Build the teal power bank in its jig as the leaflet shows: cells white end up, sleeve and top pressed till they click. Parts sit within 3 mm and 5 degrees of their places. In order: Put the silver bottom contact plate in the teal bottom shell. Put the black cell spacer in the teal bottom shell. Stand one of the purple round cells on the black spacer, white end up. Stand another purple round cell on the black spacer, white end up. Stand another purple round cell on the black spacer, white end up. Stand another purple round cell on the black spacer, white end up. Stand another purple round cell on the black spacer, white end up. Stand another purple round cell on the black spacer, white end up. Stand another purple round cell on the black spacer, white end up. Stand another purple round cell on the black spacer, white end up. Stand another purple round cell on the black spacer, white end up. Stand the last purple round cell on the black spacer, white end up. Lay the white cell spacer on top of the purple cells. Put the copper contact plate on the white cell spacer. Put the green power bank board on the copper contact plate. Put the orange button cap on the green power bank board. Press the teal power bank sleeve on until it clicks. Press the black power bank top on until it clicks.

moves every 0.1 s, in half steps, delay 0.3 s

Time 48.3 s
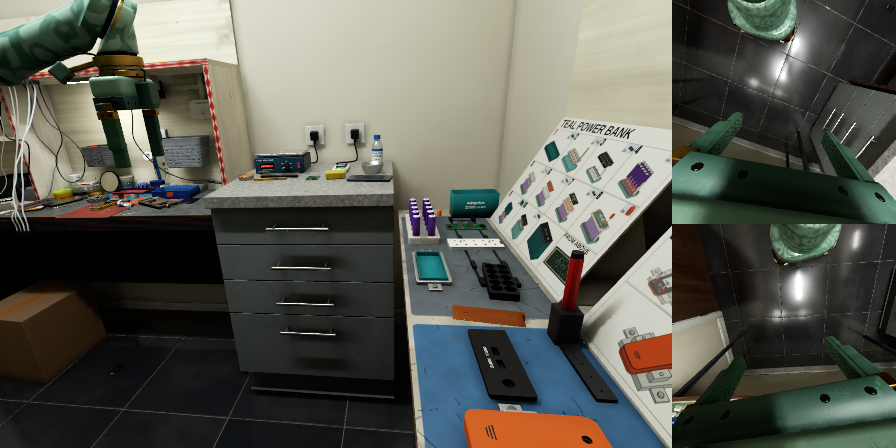C519 R421526285499600500497500600110e351474298 L416522405499600500498500600110e345477407

hold
R500498500 L500498500
Re500510500 Le502508496
Re501520498 L498498499e502518490
R498498499e502528496 Le504526486
Re503532497 Le507530483
Re504534495 Le509532478
Re507536494 Le511532474
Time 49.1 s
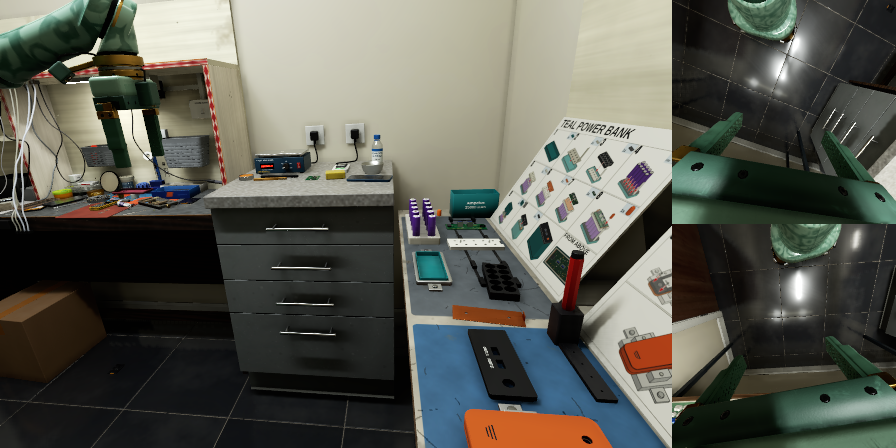C519 R421526285500600500497500600110e351476297 L416522405499600500498500600110e345479406

Re508534492 Le512530472
R500500500e508532492 Le512526472
Re506528492 Le511522474
Re505520493 L498502499e509516480
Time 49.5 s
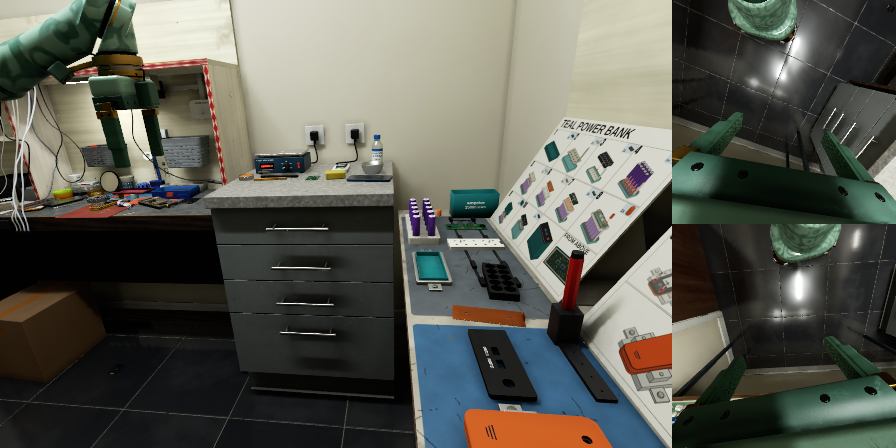C519 R421525284500600500497500600110e351484297 L416522405499600499498501600110e347486402

R498502499 Le505508487
R498500499
hold
R499500502
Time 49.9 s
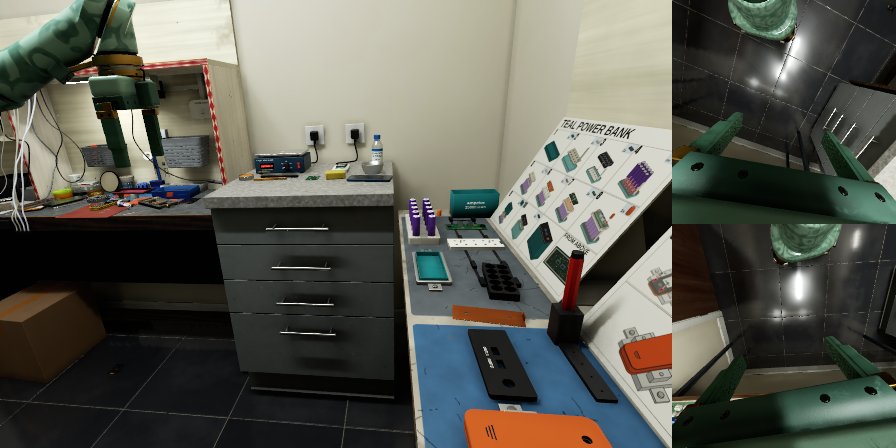C519 R421525284500600500497500600110e353490295 L416522405499600499498500600110e349491397

hold
hold
hold
B501501500
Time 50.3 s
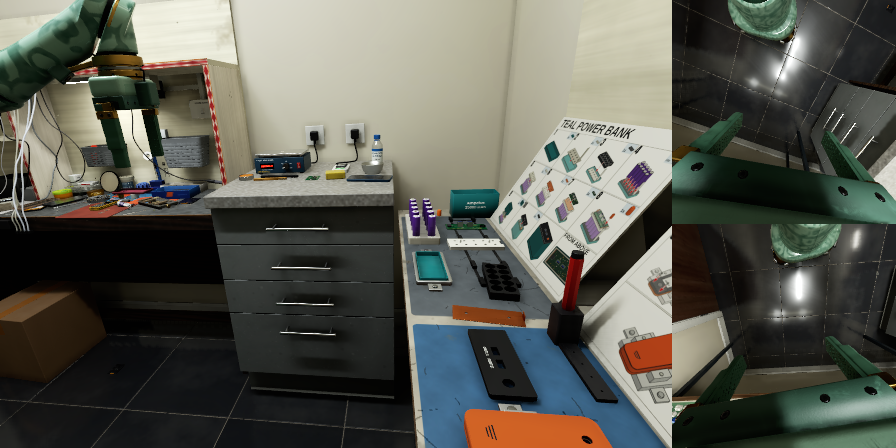C519 R421525284499600500497500600110e353490295 L416522405499600500498500600110e349492396

B503501500
B504502500
B505503500
B507504500
B509505500
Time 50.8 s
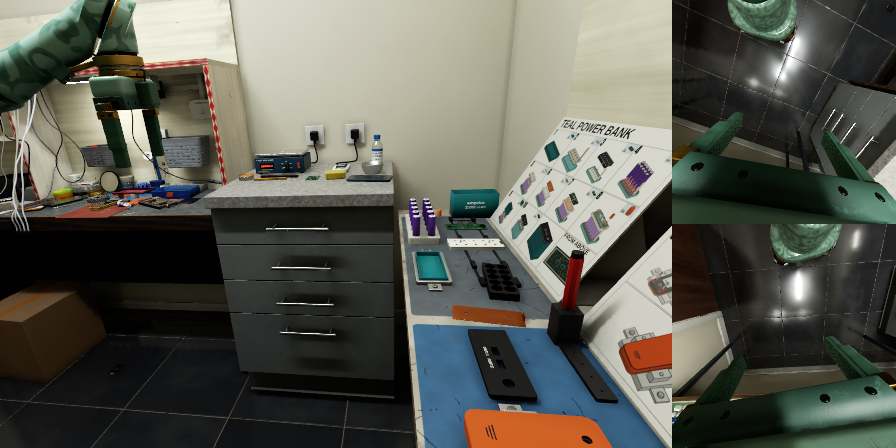C519 R422525285499600500497500600110e353490295 L416522405499600500498500600110e350492396

B510505500
B512506499
L500498500 B514507499
B515507500
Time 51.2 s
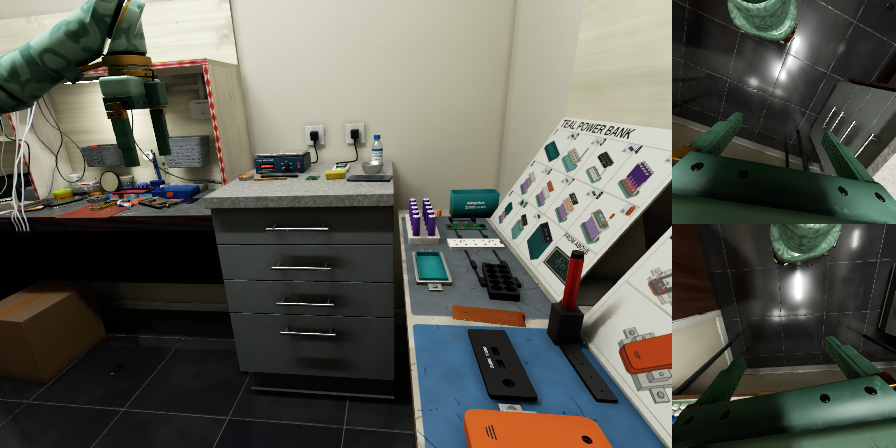C519 R425525287499600500497500600110e356490297 L419522407499600500498500600110e353492398

B515508500
B517509500
B519510500
B520511499
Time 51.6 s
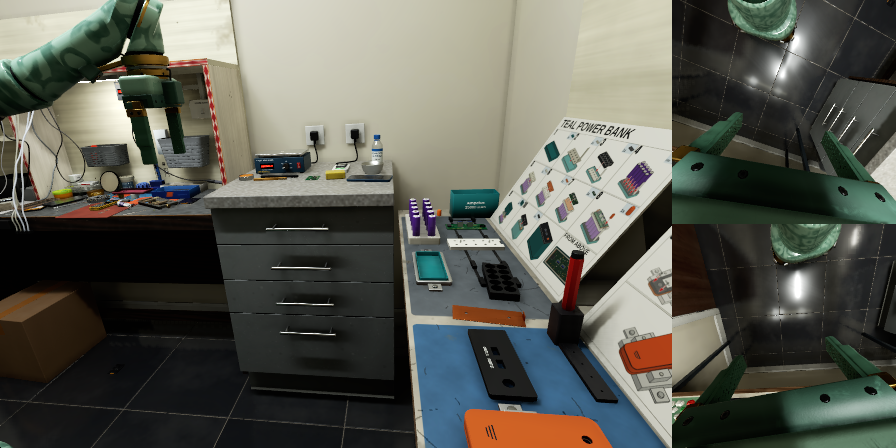C519 R430526289499600500497500600110e362490300 L425522410499600500498500600110e359492401

B521511499
B522511500
B523512500
B524513499
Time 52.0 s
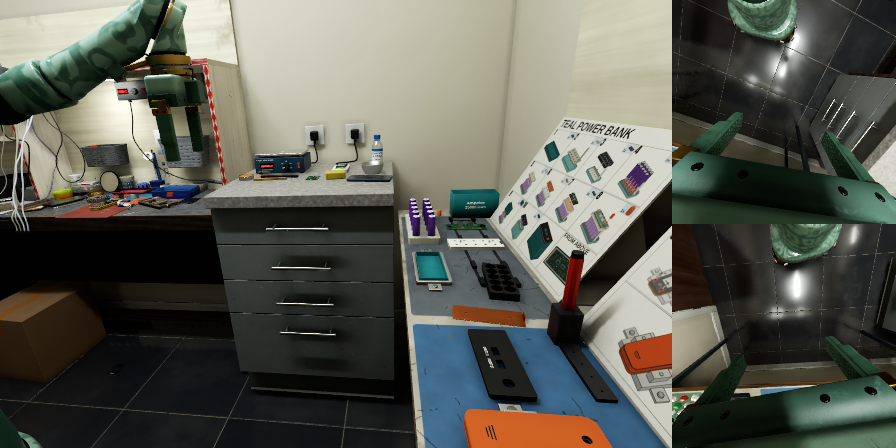C519 R438526294499600500497500600110e370490304 L433522414499600500498500600110e367492405

B526513499
B526513500
B527514500
B527514499
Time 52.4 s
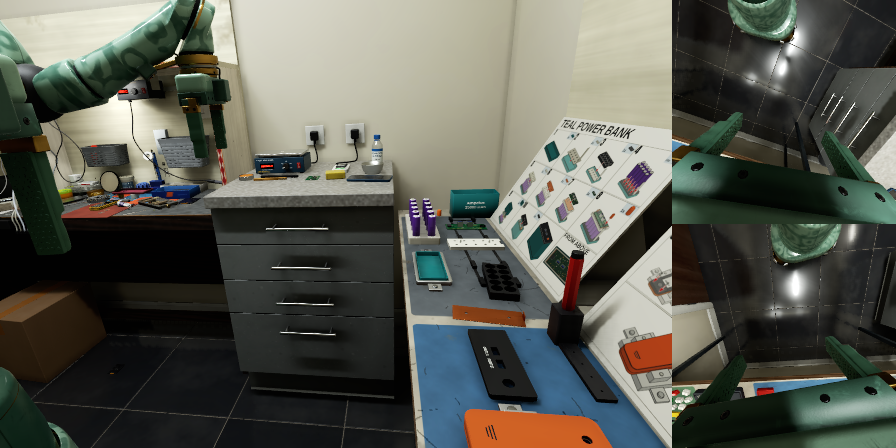C519 R448526299499600500497500600110e380490310 L444522419499600500498500600110e377492411

B529515499
L500500500 B529516500
B529515500
B530516499
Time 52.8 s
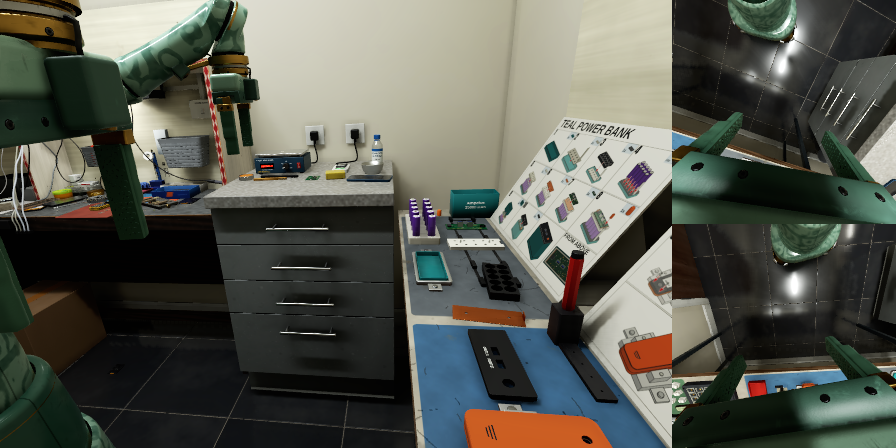C519 R460526305499600500497500600110e392490316 L455522426499600500498500600110e389492417

B530516499
B531516499
B531516500
B531516500
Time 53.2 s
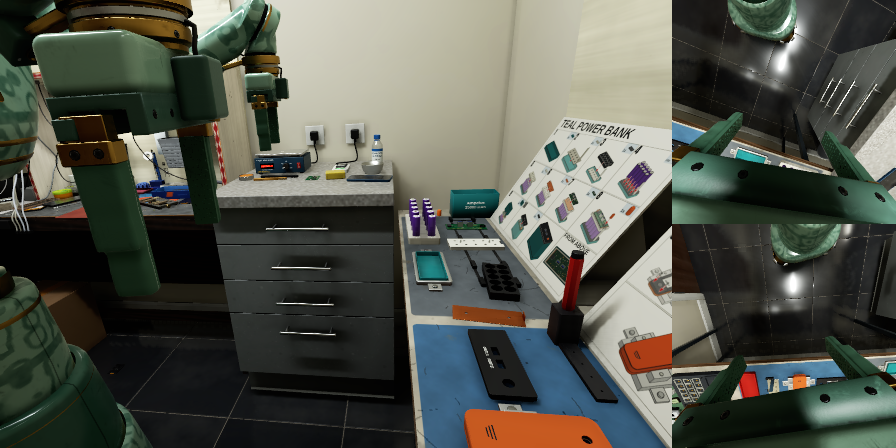C519 R473526312499600500498500600110e405490323 L469522433499600500498500600110e402492424

B531516499
B531516499
B531516499
B530516499
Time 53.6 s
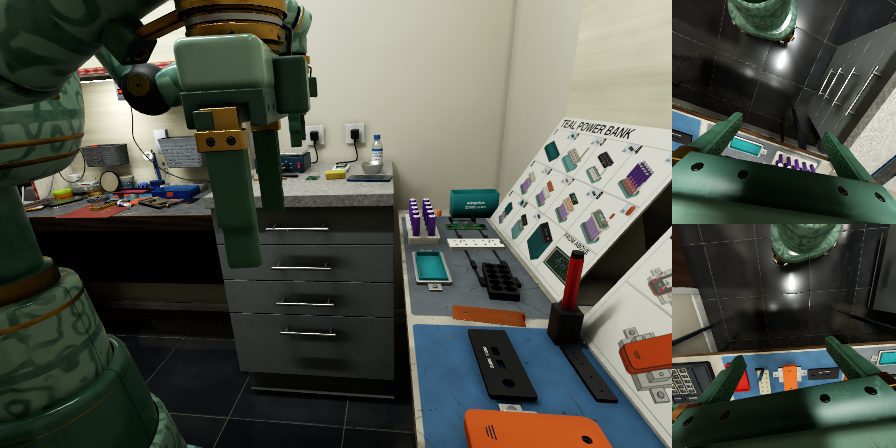C519 R486526320499600500498500600110e418490330 L482522440499600500499500600110e416492431

B531516500
B530515500
B530516499
B529515499
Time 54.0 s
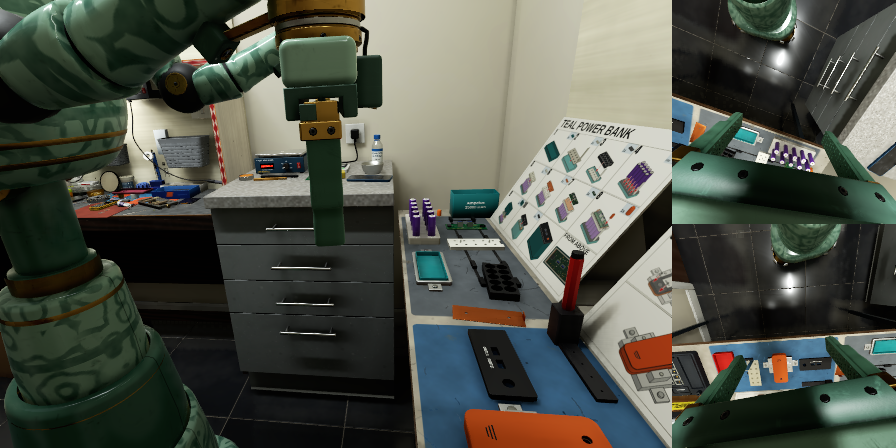C519 R500526326499600500498500600110e432490338 L496522447499600500499500600110e429492439

B528515500
B528515500
B527514499
B526514499
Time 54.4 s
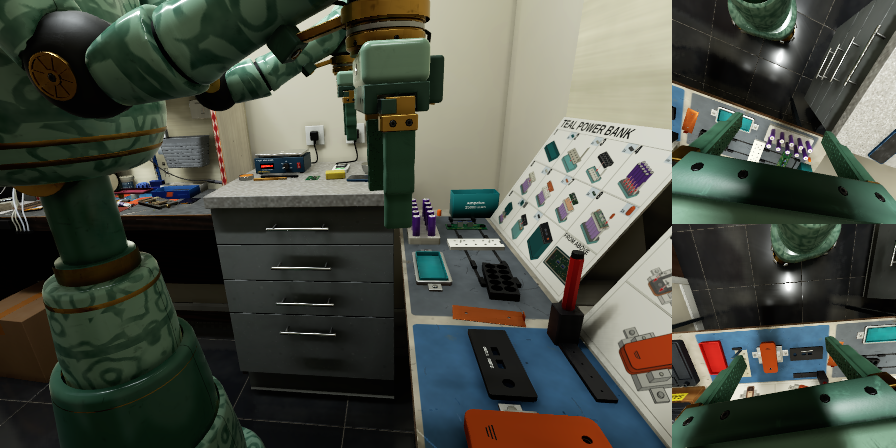C519 R513526333499600500498500600110e445490344 L509522454499600500499500600110e443492445

B526513500
B525512500
B523512499
B522512499
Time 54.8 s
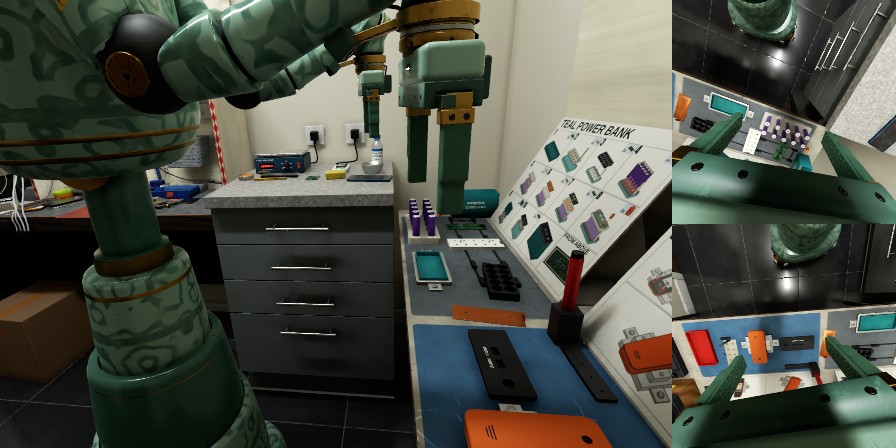C519 R525526340499600500498500600110e457490351 L521522460499600500499500600110e455492452

B521511500
B520510500
B519510499
B518510499
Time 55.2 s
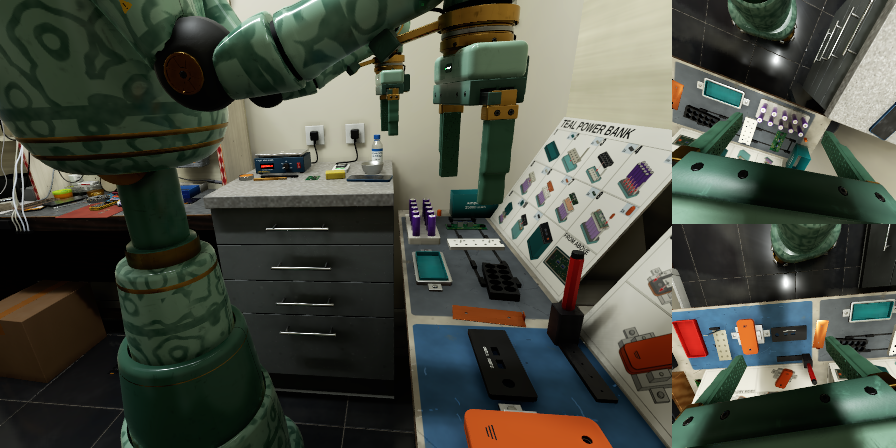C519 R535526345499600500499500600110e467490356 L532522465499600500499500600110e465492457

B517509500
B515508500
B514507500
B512506500
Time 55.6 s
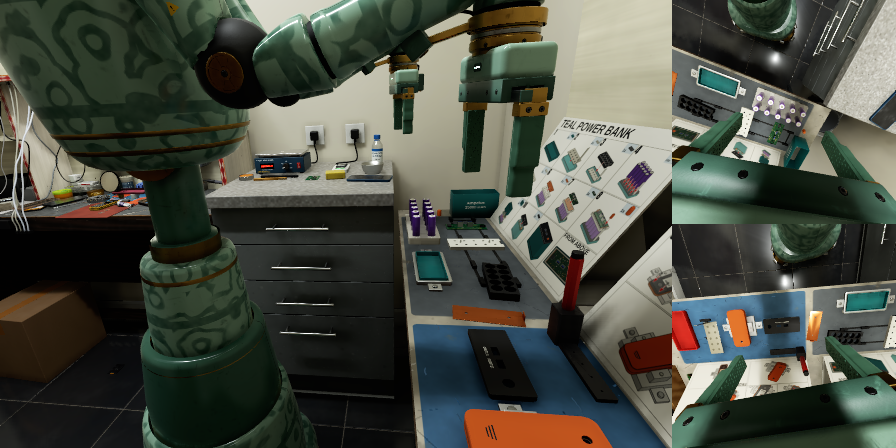C519 R543526349499600500499500600110e475490361 L540522469499600500499500600110e474492462

B510505500
B509505500
B508504500
B506503500
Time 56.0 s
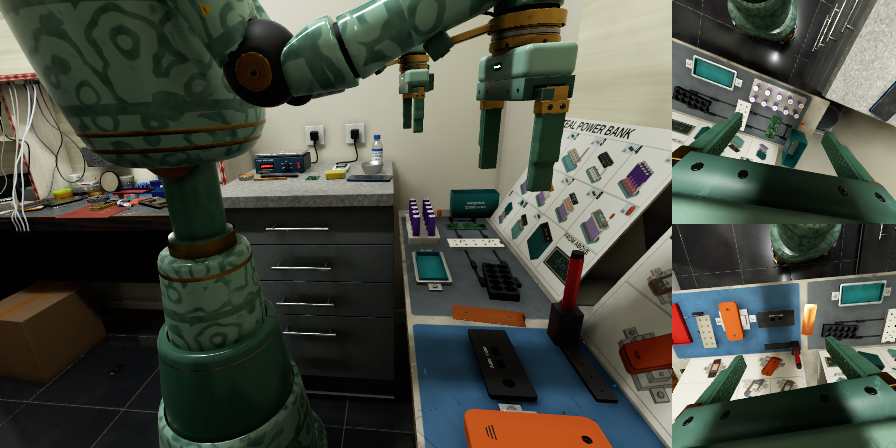C519 R550526353499600500499500600110e481490364 L547522473499600500499500600110e480492465

B504502500
B503502499
hold
hold
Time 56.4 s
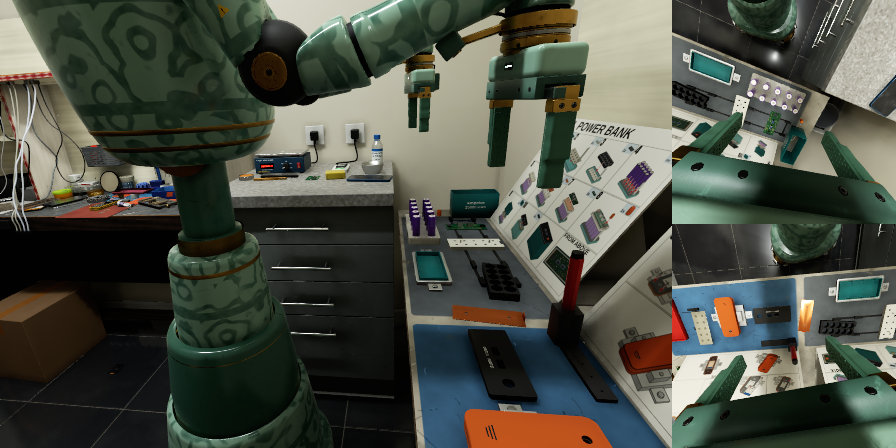C519 R553526354499600500499500600110e485490366 L550522475499600500499500600110e483492467

hold
hold
R494504484
R488512467501502498494
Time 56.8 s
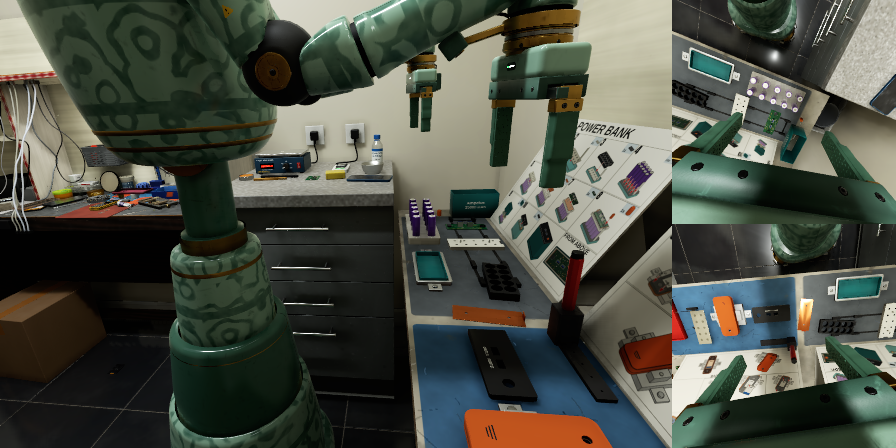C519 R554526355499600500499500600110e486490366 L551522475499600500500500600110e484492467

R481526447501504498500
R475538431499506497486
R472544421499506497500
R470546418499506497484e474516469
